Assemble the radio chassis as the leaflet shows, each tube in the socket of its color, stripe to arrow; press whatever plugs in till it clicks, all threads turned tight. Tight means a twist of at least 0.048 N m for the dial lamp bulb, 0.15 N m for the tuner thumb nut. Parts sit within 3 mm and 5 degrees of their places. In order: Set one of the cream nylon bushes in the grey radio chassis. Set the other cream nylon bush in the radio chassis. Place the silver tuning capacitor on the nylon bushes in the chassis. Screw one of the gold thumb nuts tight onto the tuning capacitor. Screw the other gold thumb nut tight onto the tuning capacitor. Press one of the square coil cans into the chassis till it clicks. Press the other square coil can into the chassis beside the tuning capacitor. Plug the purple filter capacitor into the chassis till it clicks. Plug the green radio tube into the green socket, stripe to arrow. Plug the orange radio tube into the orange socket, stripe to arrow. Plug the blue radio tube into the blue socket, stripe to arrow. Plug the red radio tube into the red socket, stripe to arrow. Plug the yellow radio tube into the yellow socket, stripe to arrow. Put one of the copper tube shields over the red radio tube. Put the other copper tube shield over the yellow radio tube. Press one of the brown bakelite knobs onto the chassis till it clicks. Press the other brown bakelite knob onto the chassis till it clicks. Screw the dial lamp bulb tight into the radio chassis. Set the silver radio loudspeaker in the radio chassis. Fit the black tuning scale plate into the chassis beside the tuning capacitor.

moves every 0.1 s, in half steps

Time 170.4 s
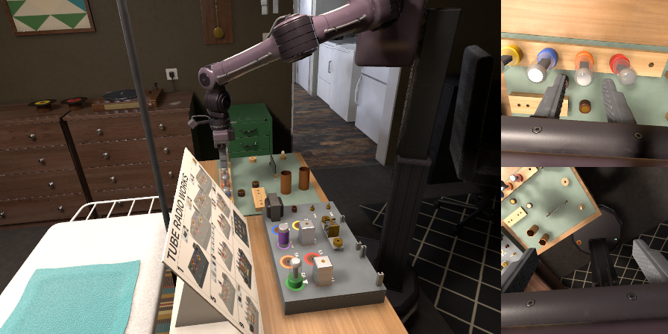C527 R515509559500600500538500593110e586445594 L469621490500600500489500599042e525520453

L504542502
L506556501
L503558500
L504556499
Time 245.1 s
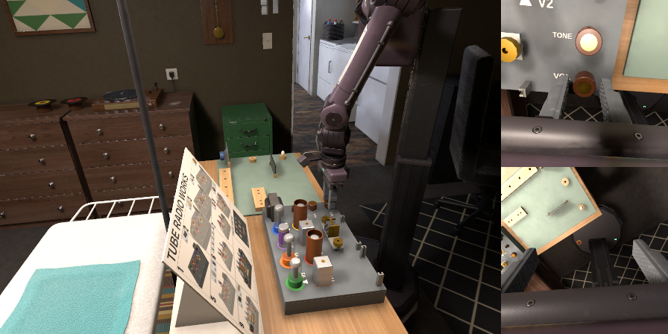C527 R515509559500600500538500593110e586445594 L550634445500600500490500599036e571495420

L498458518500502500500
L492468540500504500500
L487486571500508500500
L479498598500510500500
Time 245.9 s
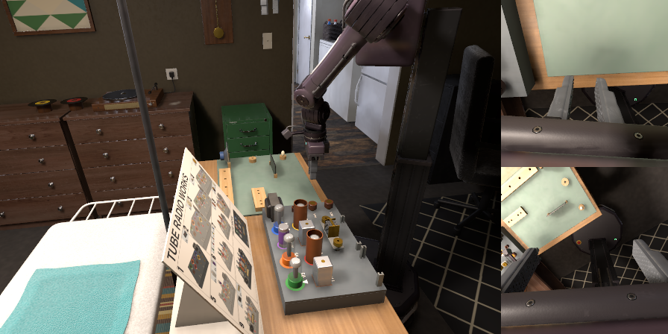C527 R515510559500600500538500593110e585445594 L542628479500600500505500600025e557509424

L477502622500520500500
L474504622500520500500e408574575
L474504622500520500500
L474502622498520501500
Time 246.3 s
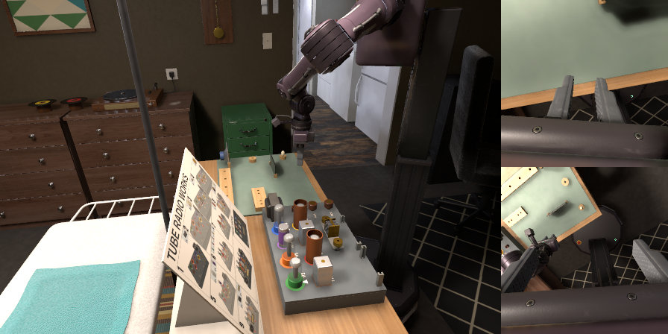C527 R515509559500600500538500593110e586445594 L535629506500600500521500598025e538526440

L477504622500520500500
L477504622500518500500
L478502621500516500500e449534615
L479502616500516500500e460524612
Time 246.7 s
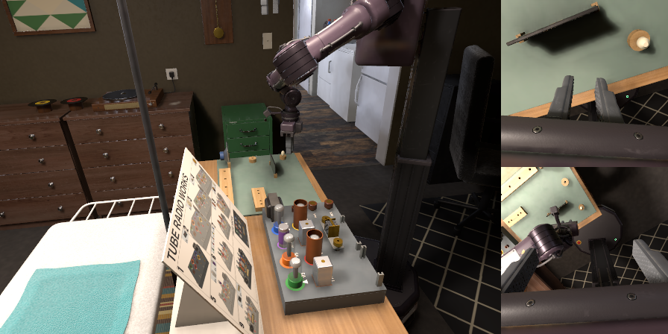C527 R515509559500600500538500593110e586445594 L530631533500600500534500594025e525536464

L482506599501512502500e474518595
L488510577501508502500
L492522545500506500500
L498530518
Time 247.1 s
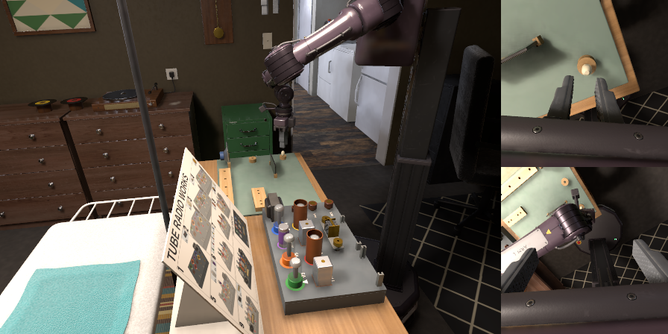C527 R515509560500600500538500593110e586445594 L526634550500600500541500591025e521540481

L502520503
hold
hold
hold
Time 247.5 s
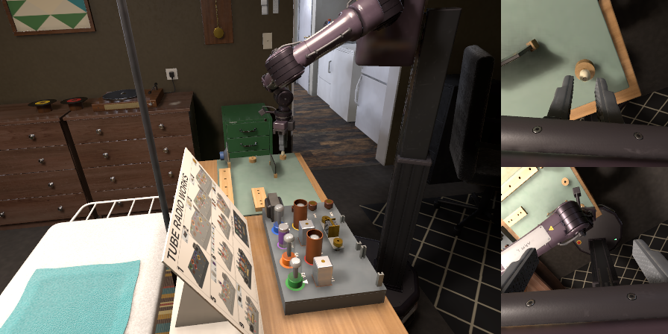C527 R515509559500600500538500593110e586445594 L526636550500600500541500591025e521541481

L501514502
L501528502
L503528500
L503520500501500502488
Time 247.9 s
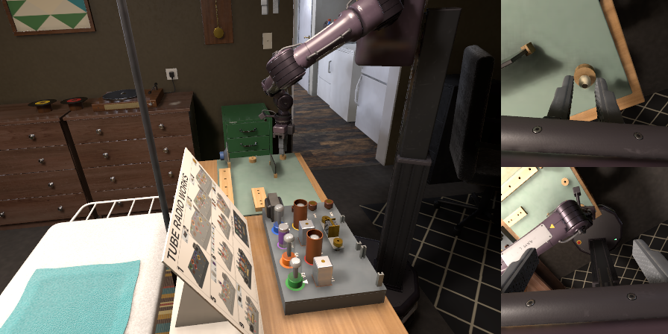C527 R515509559500600500538500593110e586445594 L526641550500600500541500591025e522543482

hold
L503502500500500500500
hold
L504498502
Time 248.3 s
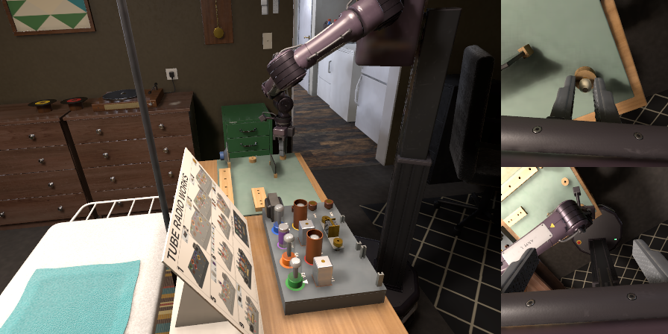C527 R515509559500600500538500593110e586445594 L526643550500600500541500591014e523544482

hold
L503494500
L503476500
L501456494500498500500
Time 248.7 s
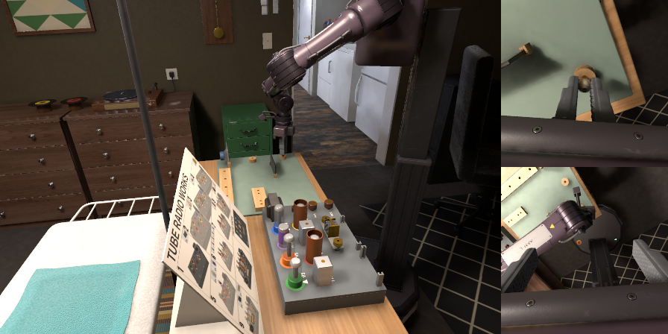C527 R515509559500600500538500593110e586445594 L526640550500600500541500591013e522543482

L502448469500494500500
L502452437500488500500
L500462404500478500500e512464410
L501474381500472500500e527458393
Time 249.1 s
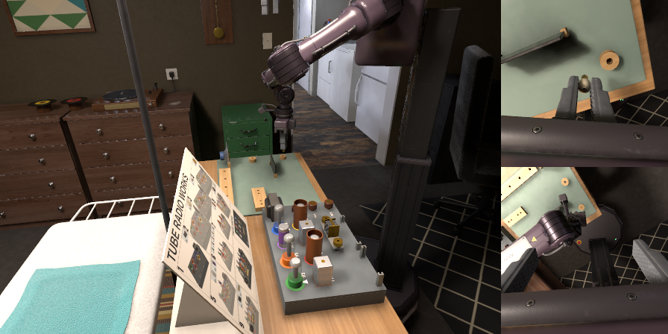C527 R515509559500600500538500593110e586445594 L525630537500600500531500595013e523537467

L500484372500466500500
L500488372499462498500
L501488374499460498500
L501488374498458501500
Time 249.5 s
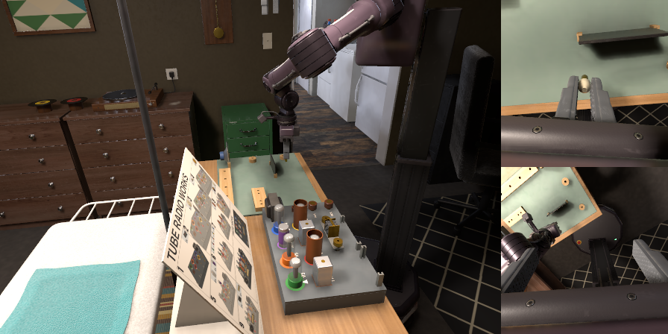C527 R515509559500600500538500593110e586445594 L525627508500600501503499600013e535526442

L500490372498458501500
L500490370500458500500
L500488370500458500500
L500488372500460500500
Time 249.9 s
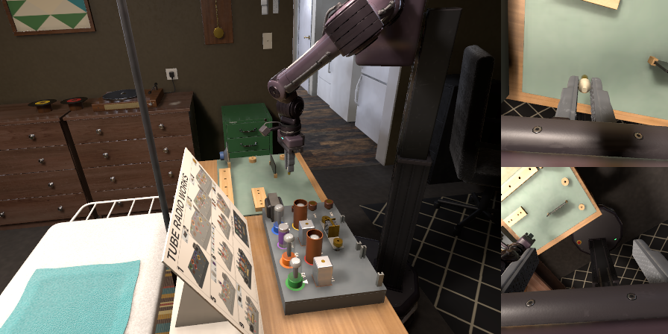C527 R515509559500600500538500593110e586445594 L524625480500600500471500596013e553512426

L500488372500462500500
L501490374500466500500
L499494385498472501500e548466485
L500500400498476501500
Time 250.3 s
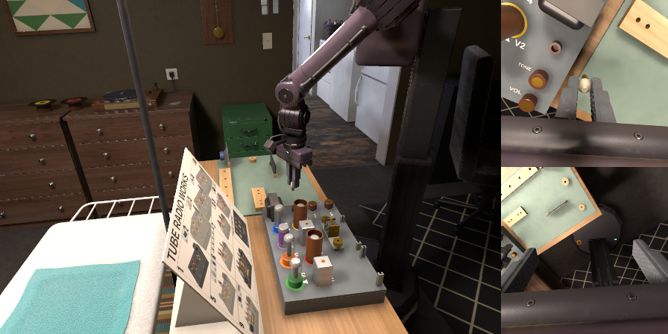C527 R515509559500600500538500593110e586445594 L524623452500600500447500585013e566500421

L500512434500486500500
L503522466499494498500
L501518492
L503510500
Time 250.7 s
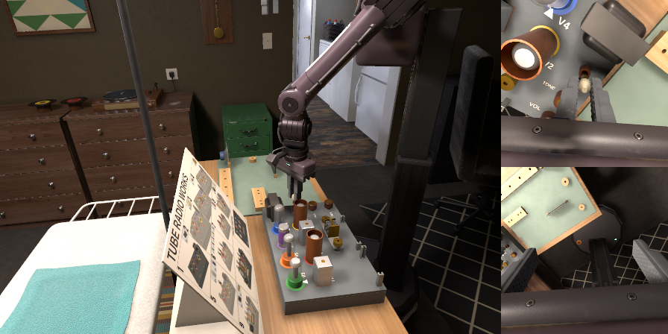C527 R515509559500600500538500593110e585445594 L523627442500600500441500581013e567500421

hold
hold
hold
hold
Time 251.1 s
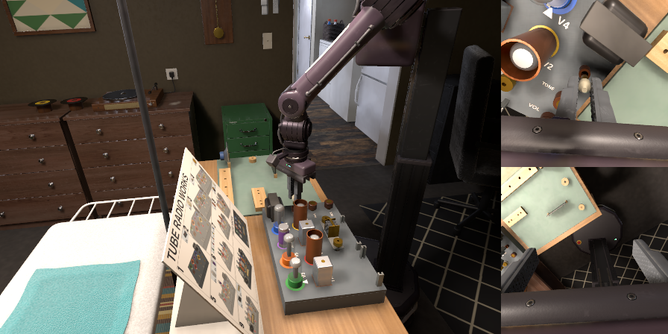C527 R515509559500600500538500593110e586445594 L524628442500600500441500581013e566500421

L501508502
L501516502
L501514502
L501510502
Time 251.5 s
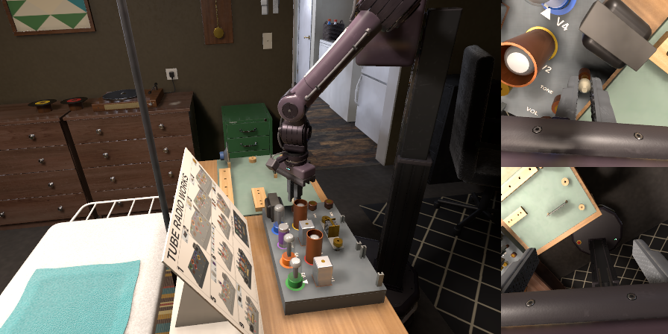C527 R515509559500600500538500593110e586445594 L524630442500600500441500581014e565502421

hold
L503500500
hold
hold
L501504502
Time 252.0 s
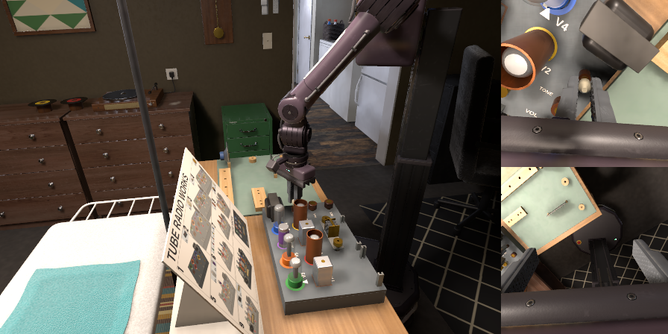C527 R515509559500600500538500593110e586445594 L524631442500600500441500581013e564502421

L501508502501508502500
L503506500501548502500
L501502502500590500500
L501502502500610500500
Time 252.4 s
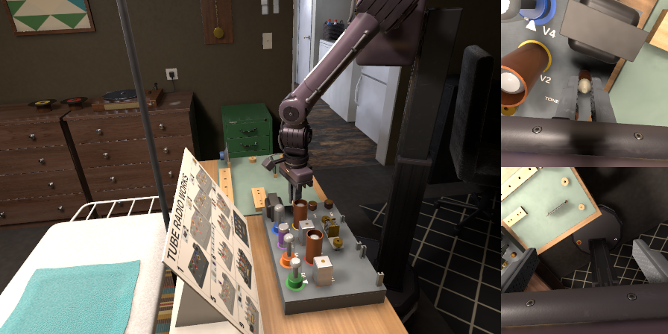C527 R516509559500600500538500593110e585445594 L524632442500600500473500596014e563502422

L501502502500614500500
L501502502500614500500
L501502502501614502500
L501502502501614502500
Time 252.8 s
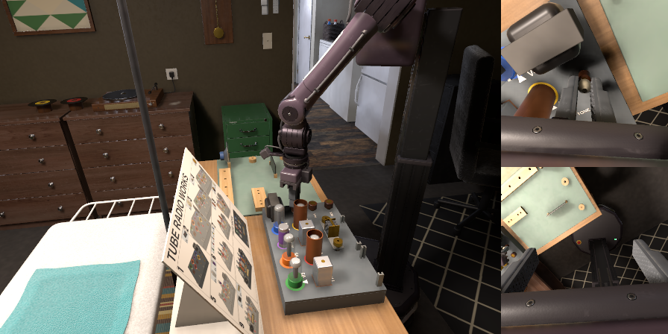C527 R515509559500600500538500593110e585446594 L524632442500600500555499584014e563502422

L501502502498614501500
L501502502498616501500
L501502502500616500500
L501502502501614502500
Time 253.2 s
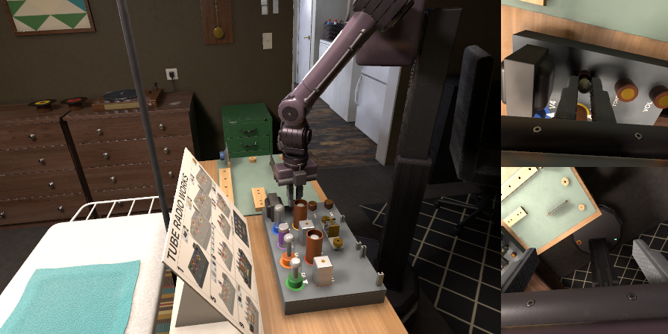C527 R515509559500600500538500593110e585445594 L524632442500600500599500512013e562502422

L501502502501614502500e503504498
L501502502500614500500
L501502502500614500500
L503502500500614500500
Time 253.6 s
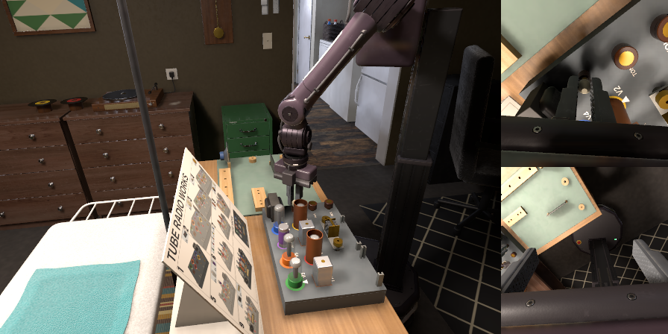C527 R515509559500600500538500593110e586446594 L524632442500600500574500433013e562502422

L503502500501616502500
L503502500501616502500
L503502500500614500500
L503502500500614500500
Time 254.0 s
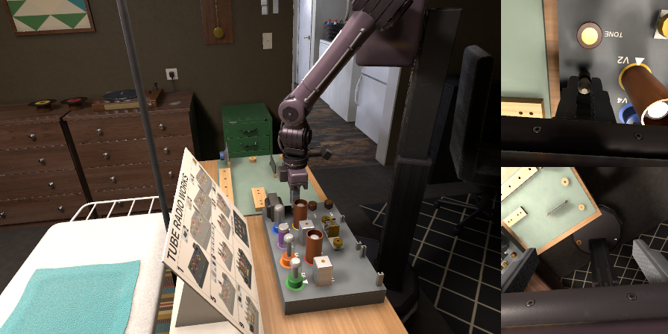C527 R515509559500600500538500593110e586446594 L524633442500600500497500400013e562501422

L503502500500614500500
L503502500501614502500
L503502500501614502500
L503500500498614501500
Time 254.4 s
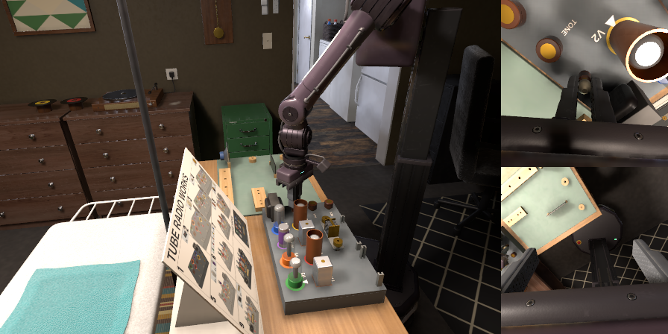C527 R515509559500600500538500593110e586446594 L524633442500600501422500437013e561501423

L503500500498614501500
L503500500500614500500
L503500500500606500500e503506498
L503500500500566500500
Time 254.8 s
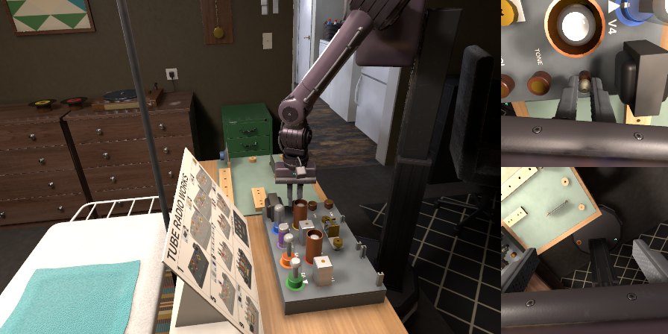C527 R515509559500600500538500593110e586446594 L524633442500600500401500516013e561501423

L503500500500524500500
hold
hold
L503500500500500500508
hold
